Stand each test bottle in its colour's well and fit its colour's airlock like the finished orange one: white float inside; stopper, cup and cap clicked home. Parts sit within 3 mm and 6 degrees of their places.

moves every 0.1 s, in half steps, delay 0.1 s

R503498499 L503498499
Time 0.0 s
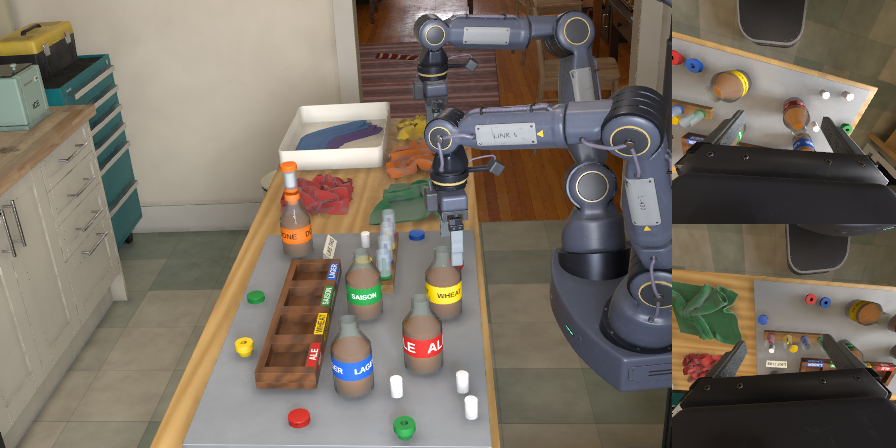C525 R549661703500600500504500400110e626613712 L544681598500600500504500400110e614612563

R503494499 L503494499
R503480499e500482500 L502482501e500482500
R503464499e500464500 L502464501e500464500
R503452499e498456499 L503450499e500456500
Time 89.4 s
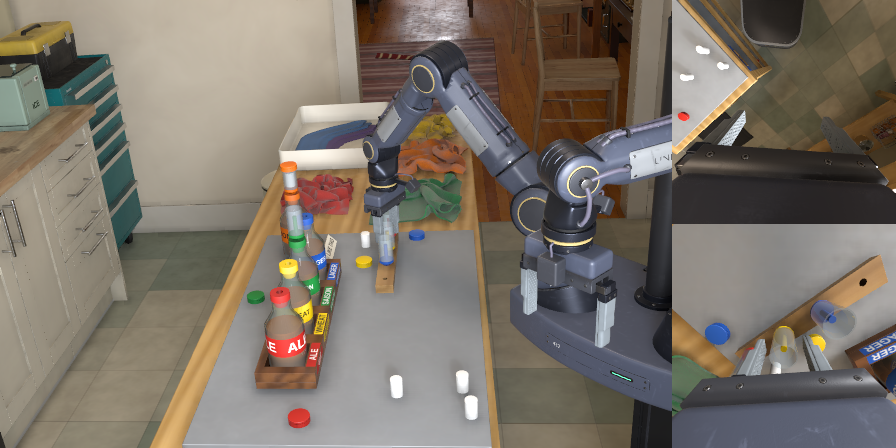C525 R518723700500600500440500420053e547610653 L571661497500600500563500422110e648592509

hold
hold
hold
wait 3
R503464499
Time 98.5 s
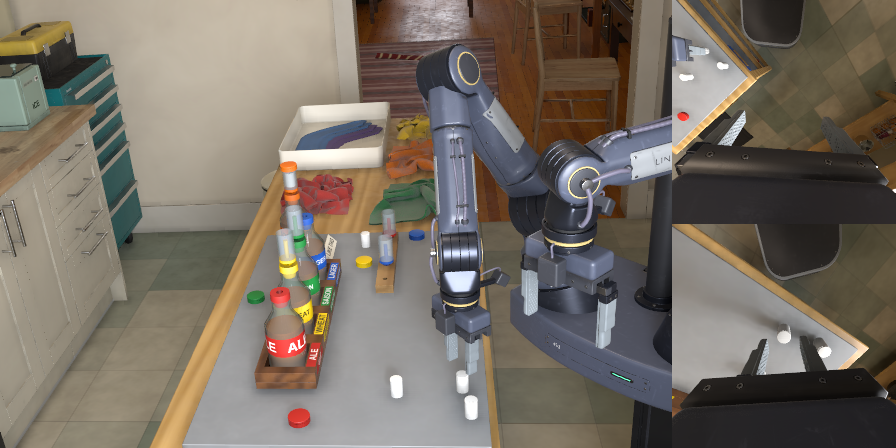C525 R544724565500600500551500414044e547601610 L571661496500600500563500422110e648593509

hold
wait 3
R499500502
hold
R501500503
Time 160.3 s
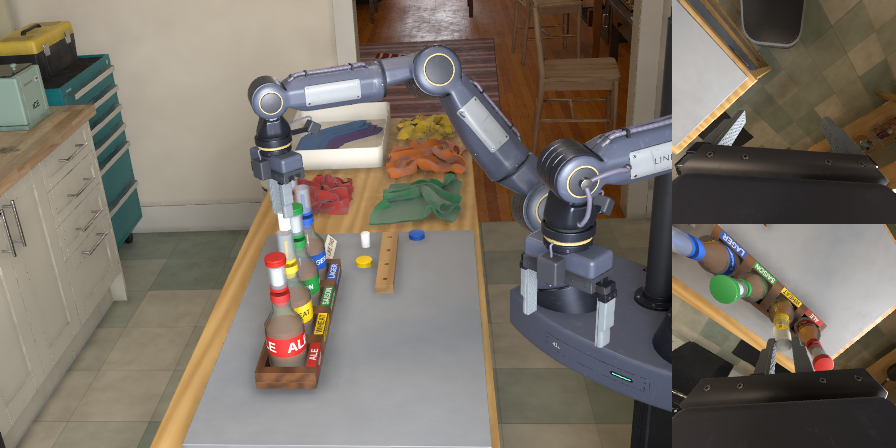C525 R465665617501600499562499422022e542605633 L571661497500600500563500422110e648592509

hold
hold
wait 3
R505498497
hold
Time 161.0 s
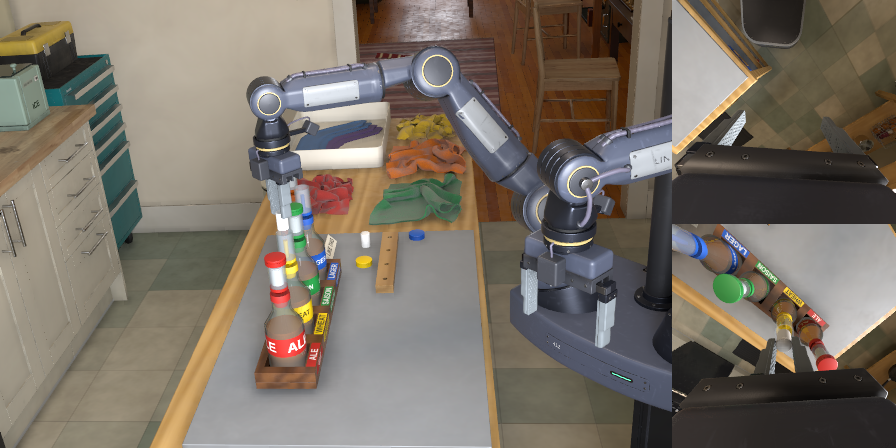C525 R465665617500600500562499422022e542606633 L571661497500600500563500422110e648592509

hold
hold
R504516501
R504534499
R503542499
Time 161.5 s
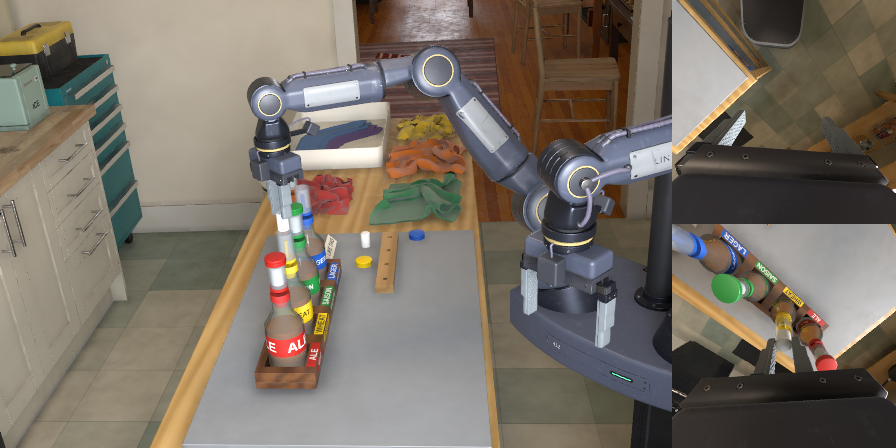C525 R465666617500600500562499422022e542606633 L571661497500600500563500422110e648592509

R502534501
R504520501
hold
hold
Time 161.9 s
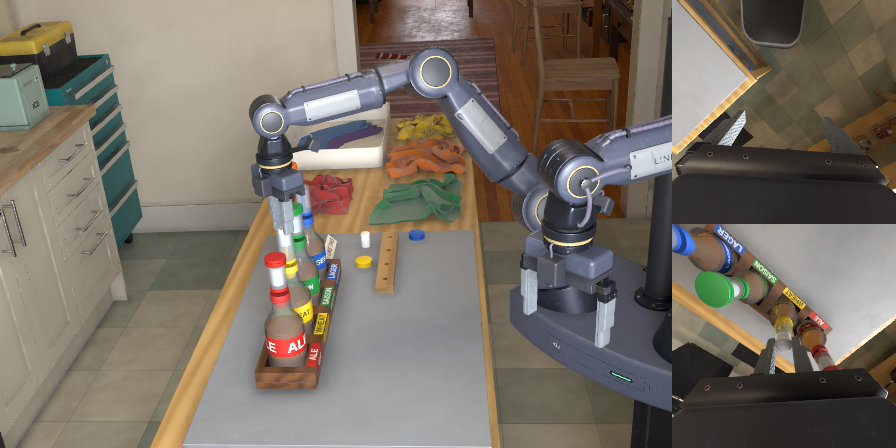C525 R465674617500600499562499422022e541606634 L571661497500600500563500422110e648592509

hold
R503498499501500503522
hold
R503498499500500500500
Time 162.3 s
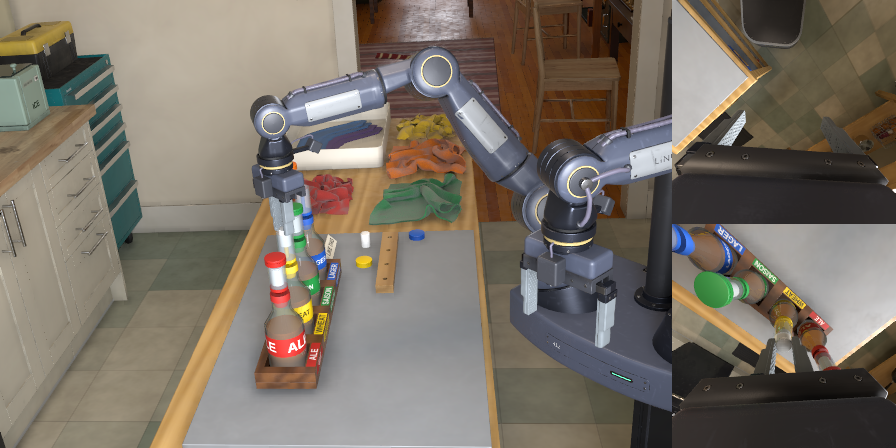C525 R465674617499600500562500422022e542606634 L571661497500600500563500422110e648592509

hold
R502498501
hold
hold
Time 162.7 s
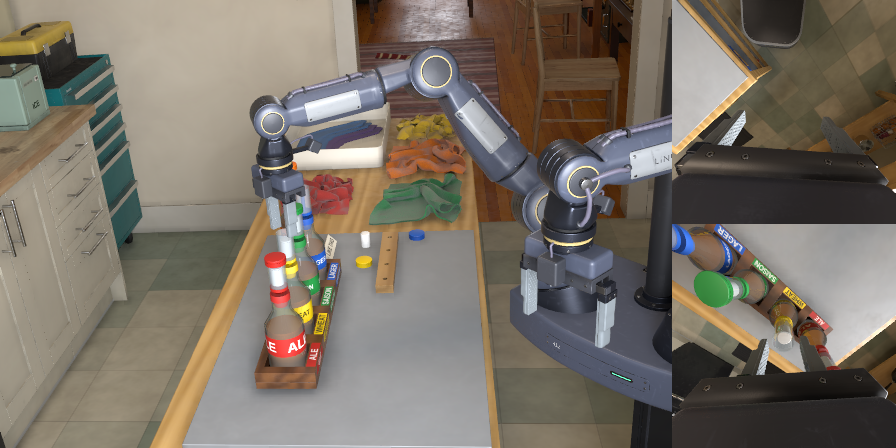C525 R465674617500600500562500422044e542606634 L571661497500600500563500422110e648592509

hold
hold
hold
R508466509500504500500
R512436521500508500500
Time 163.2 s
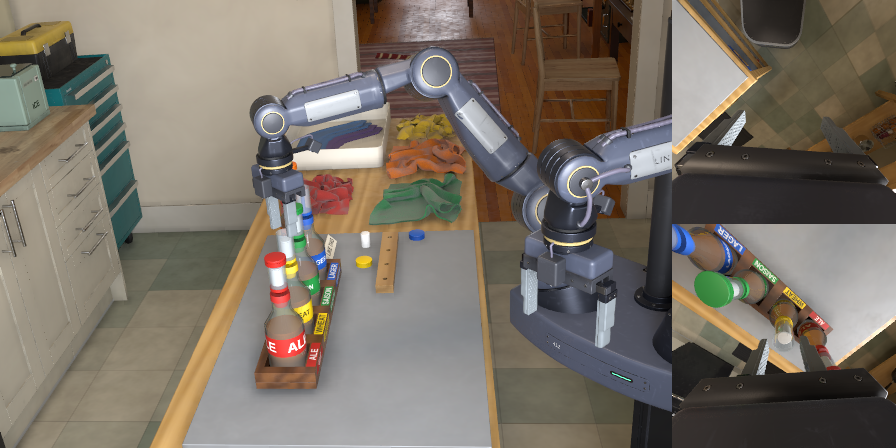C525 R465674617500600500562500422044e541606634 L571661497500600500563500422110e648592509

R524430550500516500500
R533444578500522500500
R540466597500526500500
R544490603500526500500
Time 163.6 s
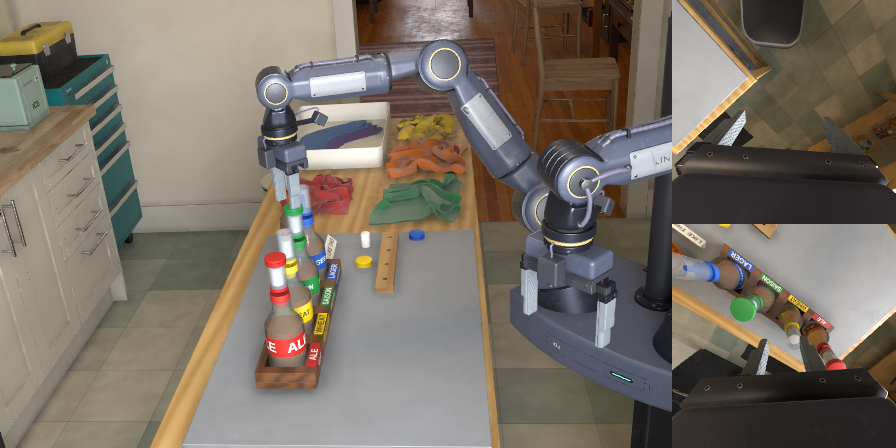C525 R469661627500600500553500415044e547603636 L571661497500600500563500422110e648592509

R545510601500526500500
R543522600500526500500
R542534598500526500500
R541542600502528501500
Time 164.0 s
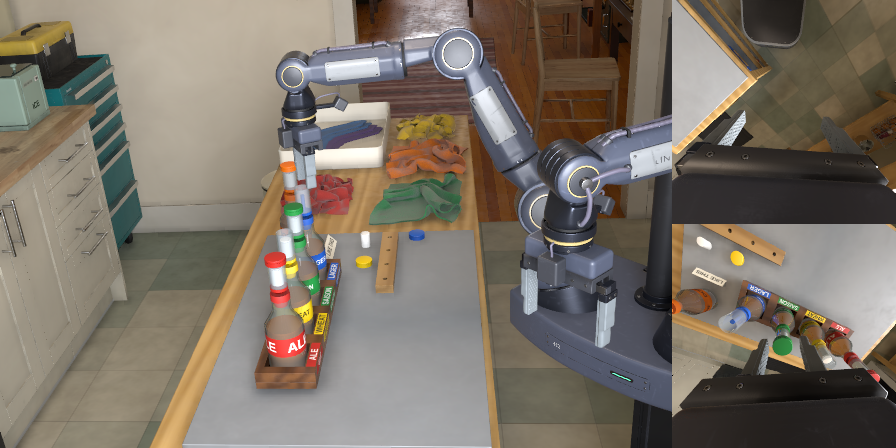C525 R478662649500600499536500407044e556599641 L571661497500600500563500422110e648593509

R540550595502526501500
R538554588500526500500
R538562588500526500500
R537566586500526500500
